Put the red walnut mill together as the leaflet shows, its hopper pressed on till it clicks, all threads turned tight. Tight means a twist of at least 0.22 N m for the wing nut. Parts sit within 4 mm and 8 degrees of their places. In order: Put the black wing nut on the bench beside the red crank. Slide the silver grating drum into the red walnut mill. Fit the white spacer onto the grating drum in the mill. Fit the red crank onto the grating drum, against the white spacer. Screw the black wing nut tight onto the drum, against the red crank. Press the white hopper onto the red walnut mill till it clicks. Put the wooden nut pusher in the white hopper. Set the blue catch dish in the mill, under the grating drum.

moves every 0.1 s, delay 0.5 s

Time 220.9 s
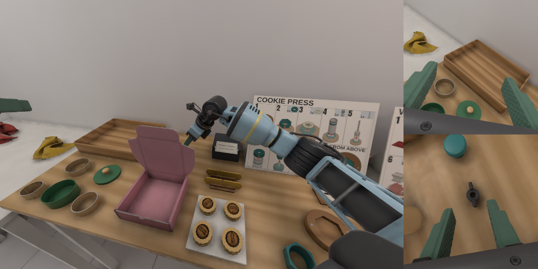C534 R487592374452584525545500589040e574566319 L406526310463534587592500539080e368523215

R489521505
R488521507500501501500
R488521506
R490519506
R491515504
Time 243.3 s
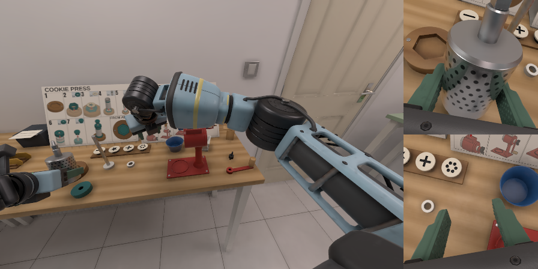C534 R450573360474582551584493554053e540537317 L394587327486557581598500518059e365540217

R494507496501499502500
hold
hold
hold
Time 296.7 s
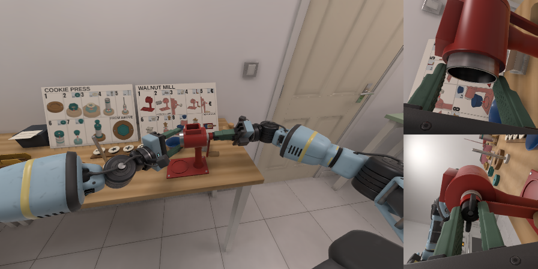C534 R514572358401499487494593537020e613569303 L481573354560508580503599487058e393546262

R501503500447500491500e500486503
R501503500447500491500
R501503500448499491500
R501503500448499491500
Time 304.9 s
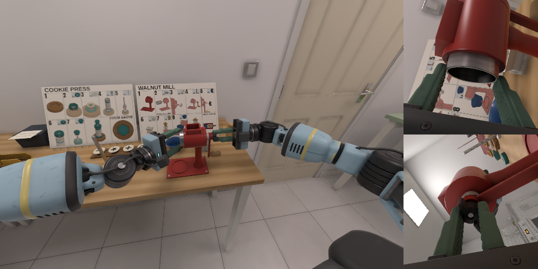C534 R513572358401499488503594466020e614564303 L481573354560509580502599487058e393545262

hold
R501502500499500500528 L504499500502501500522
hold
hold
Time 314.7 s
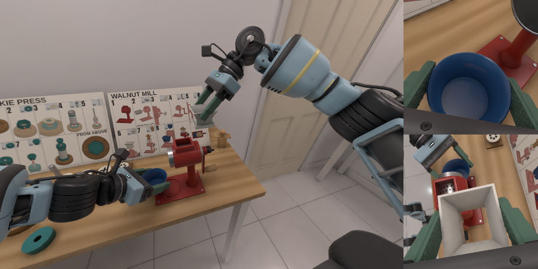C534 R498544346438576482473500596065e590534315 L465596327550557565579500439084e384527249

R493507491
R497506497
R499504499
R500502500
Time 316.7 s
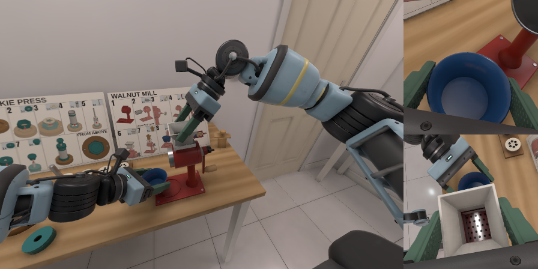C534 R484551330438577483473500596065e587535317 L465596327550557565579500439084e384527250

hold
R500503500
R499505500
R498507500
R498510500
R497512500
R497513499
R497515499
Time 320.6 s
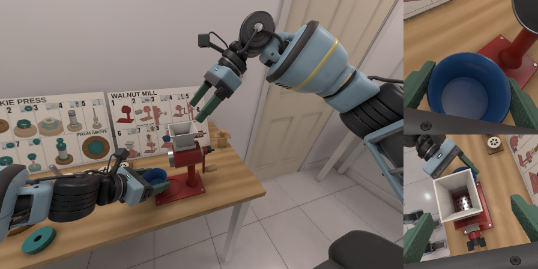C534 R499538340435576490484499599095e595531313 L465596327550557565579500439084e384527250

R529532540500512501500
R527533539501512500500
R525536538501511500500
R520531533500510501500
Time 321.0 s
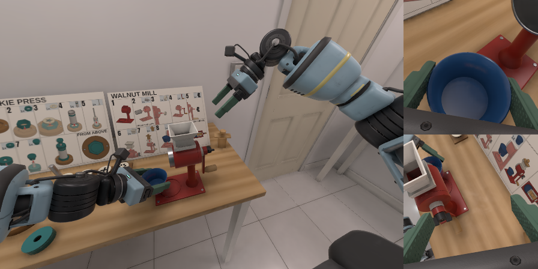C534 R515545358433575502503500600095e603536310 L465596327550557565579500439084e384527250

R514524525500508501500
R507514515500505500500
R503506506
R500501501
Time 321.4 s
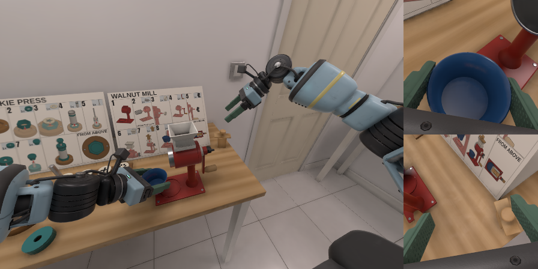C534 R528559375434574514520500598095e607542309 L465596327550557565579500439084e384527250

hold
hold
R496509500500500500461
R492518501
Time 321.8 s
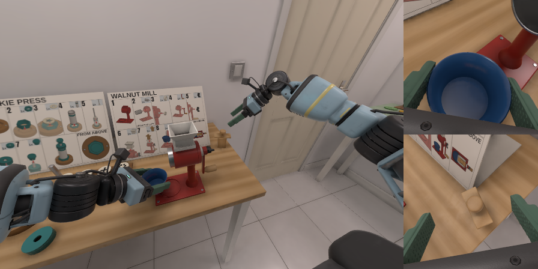C534 R535570386435573521531500595095e606546309 L465596327550557565579500439084e384527250

R489524502
R489525503
R489525503
R489523503
R491518503
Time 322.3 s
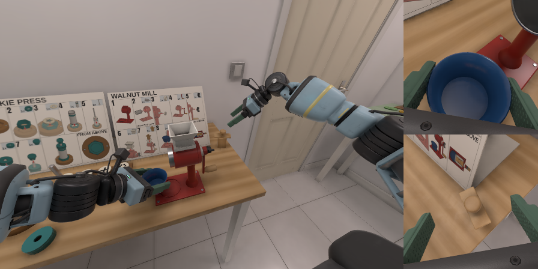C534 R534571387435573521532500595090e606546309 L465596327550557565579500439084e384527250

R493514502
R496508501
R499503500
hold
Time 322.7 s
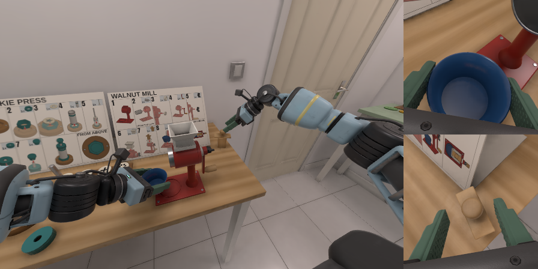C534 R529582388436573521532500595056e604551311 L465596327550557565579500439084e384527250

hold
R500499500500500500460
R500500500500500500460
R500500500500500500460
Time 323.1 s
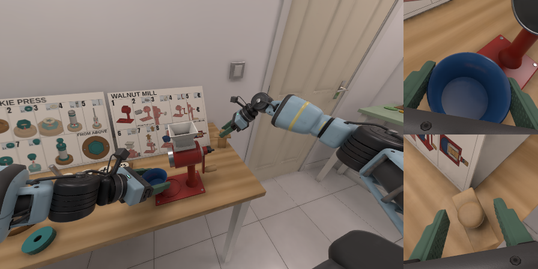C534 R526588389436573521532500595056e602553312 L465596327550557565579500439084e384527250

R500500500500500500460
hold
hold
R500498500
R500492500e501494499
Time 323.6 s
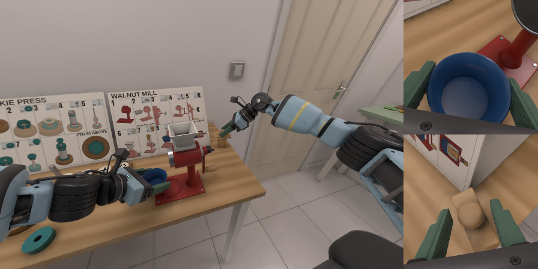C534 R526588389436573521532500595033e602553312 L465596327550557565579500439084e384527250

R500484499501500500500e502491499
R498476494502500499500e504488499
R496470487504499498500e509487495
R495463477506499497500e514483492
R494458470506498497500e516479490
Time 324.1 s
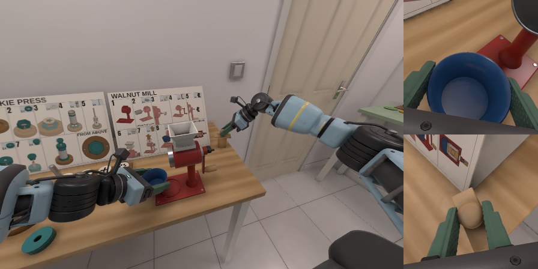C534 R526588389436573521532500595029e602553312 L465596327550557565579500439084e384527250

R496459465505498497500e517482489
R497458463504497497500
R498458461503497497500
R497457460502496498500
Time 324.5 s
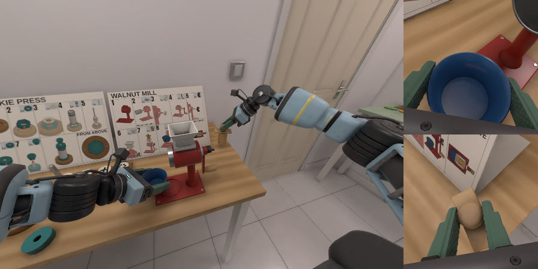C534 R526579386437574523531497595029e604549311 L465596327550557565579500439084e384527250

R497460459501496499500
R496461458500496499500
R495462458499495499500
R493463456499494500500e499482496
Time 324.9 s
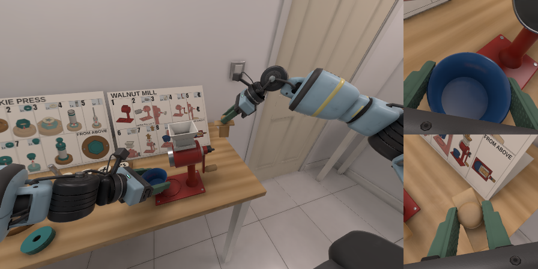C534 R523560372439575528528488595029e611540306 L465595327550557565579500439084e384527249

R489466455498494500500e497481497
R486468454497494501500
R481472454495493502500
R475477454494492502500
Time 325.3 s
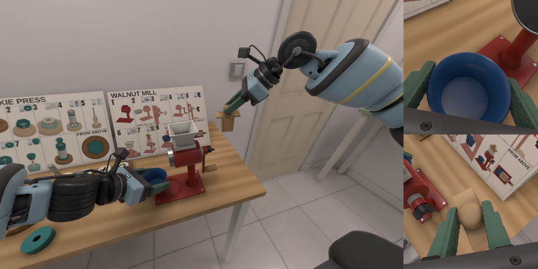C534 R522541352440576526522485596029e614532302 L465595327550557565579500439084e384527249

R468485458494491503500
R464492464494491504500e480490509
R470499475494493503500
R479501485496495503500
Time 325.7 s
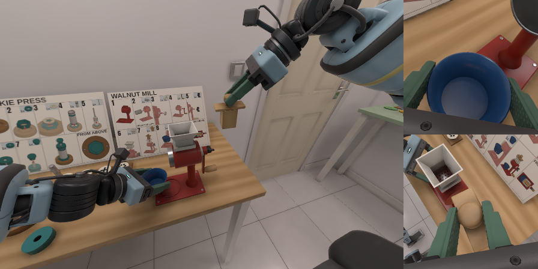C534 R517528335438576519514487598029e613527302 L465596327550557565579500439084e384527250

R489502494
hold
hold
hold
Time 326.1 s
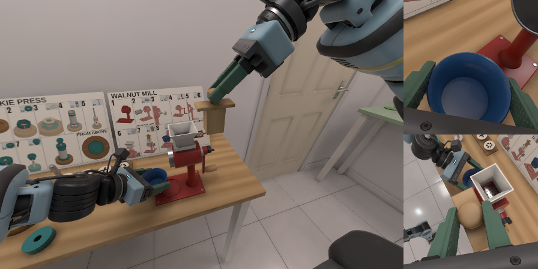C534 R502521316433574503501497600029e603521306 L465596327550557565579500439084e384527250

R494501508499500499500
R488501517498500497500
R482502524497500496500
R480503528498501496500
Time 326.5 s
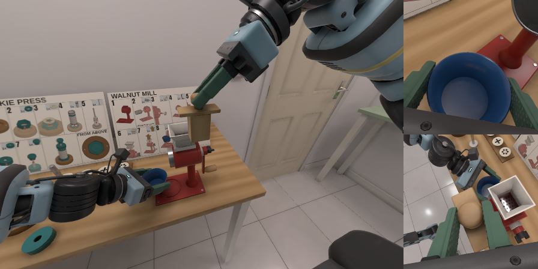C534 R498522313431573499498500600029e601522307 L465596327550557565579500439084e384527250

R480504529498501496500
R481504526498500496500
R486510519498500496500
R491515512
R496517506499500499500e498504502
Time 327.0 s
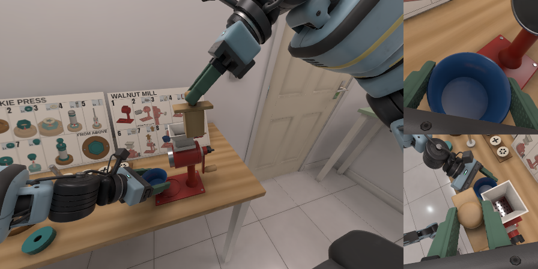C534 R494522319434575497498503600029e595521310 L465596327550557565579500439084e384527250

R499516501499500499500
R500512500
R499509500
R498505501
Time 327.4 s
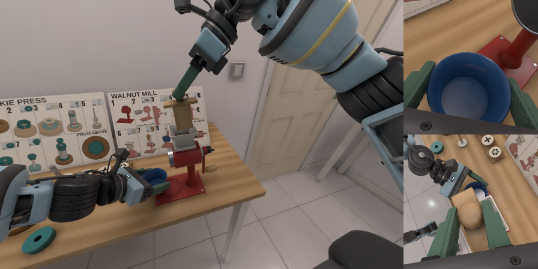C534 R486526331439579494499507600029e583521314 L465596327550557565579500439084e384527250

R497503502
R499502501502500502500
R502503498503500505500
R505503496504500506500
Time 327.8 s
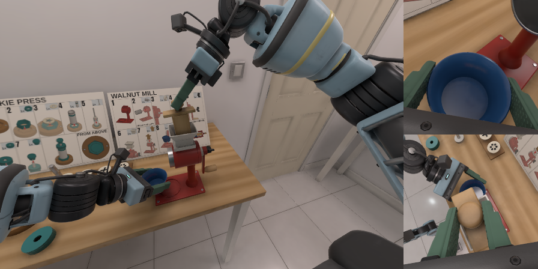C534 R485532332440579493499507600029e583522314 L465596327550557565579500439084e384527250

R506503496504500506500
R504502497
hold
hold
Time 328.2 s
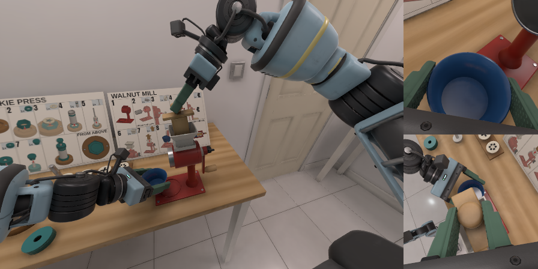C534 R484534332438579495499505600029e586524314 L465596327550557565579500439084e384527250

R500503500
R501507500
R501510500
R500511499
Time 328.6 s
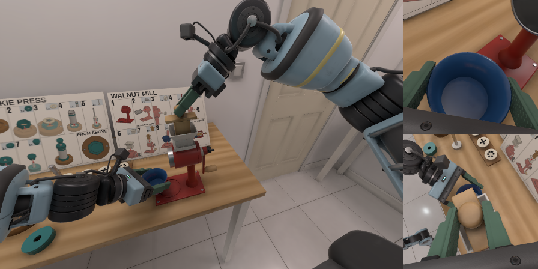C534 R486535331433574498499501600029e590526313 L465596327550557565579500439084e384527250

R500510499
R500509500
R500508500
R500506499
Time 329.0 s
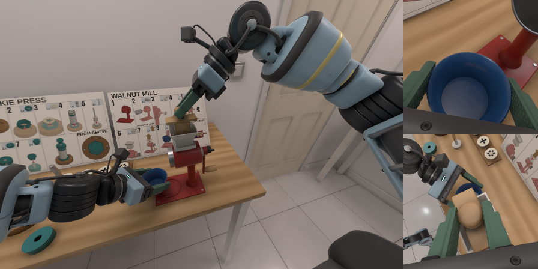C534 R486537331433575498498501600029e590527314 L465596327550557565579500439084e384527250

R500503499
hold
hold
R500501500500500500526
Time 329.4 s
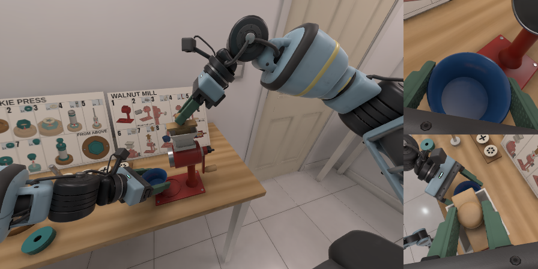C534 R486541331433574498499501600029e592529314 L465596327550557565579500439084e384527250

hold
hold
hold
hold
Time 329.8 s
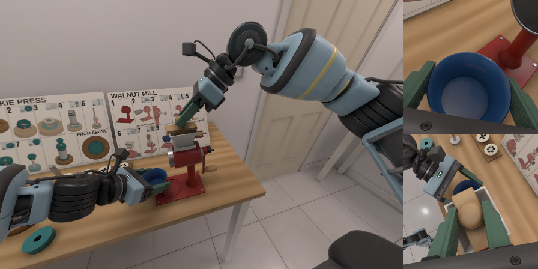C534 R486542331433574498499501600029e592530314 L465596327550557565579500439084e384527250

R500500500
R502496500 L503501501
R506490500 L509503502499500500500e505503507
R510483501 L515504504e510503512
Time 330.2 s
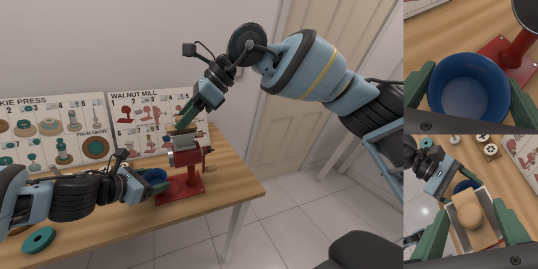C534 R486542331433574499499501600055e592530314 L465596327550557565579500439084e384527250

R513478501 L520504506499501500500e513505515
R517476502 L521506505498501500500
R522478504 L518507505
R529483508 L513506504
R537491513e522501490 L506508501
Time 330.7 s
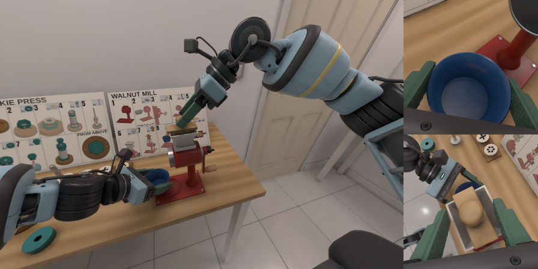C534 R488540331433574498499501600055e593530314 L467597328550558565579500439084e385528251

R538497514 L501508500500501500500
R532499512 L500506500
R520500508
R509501504
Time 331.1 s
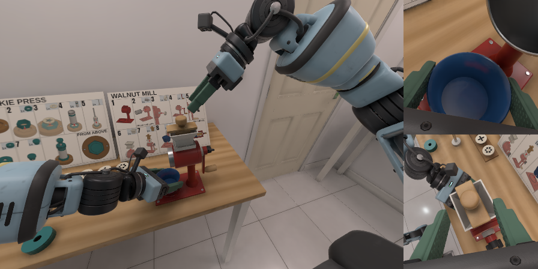C534 R498529333433574499499501600055e597527311 L476600330550559563579499438084e392531258

hold
hold
hold
L502503501
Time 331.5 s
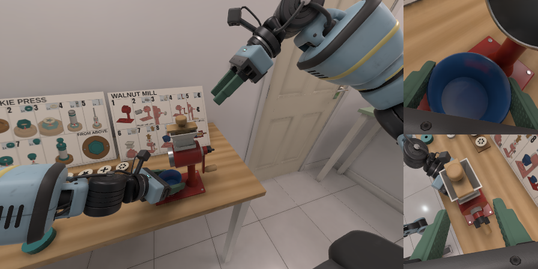C534 R511528337433574499499501600055e605529307 L476601330551558563578499438084e391533259

L503502501
R500500501 L503501502
L501501503
L499502502
L498502501
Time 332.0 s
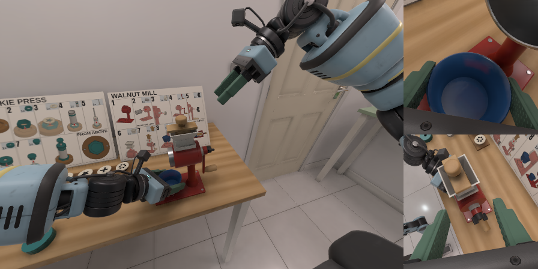C534 R512528338433574499499501600055e606529307 L476601330551559563578499438084e391532258

L498502500
L498502498
L499502497
L501501497
